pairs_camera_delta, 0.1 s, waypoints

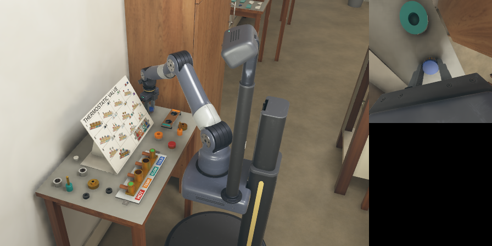R -192 -78 2129, -2 80 59, 56 -48 67, 37. Base. Camera 1218, 3 -81 -59

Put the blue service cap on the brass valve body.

position x=+10 y=-18 z=-25 rotation rx=-0.3 ry=-0.7 rz=+0.1 grip=-9 | base forward=+0 left=+0 turn_left=+0.0
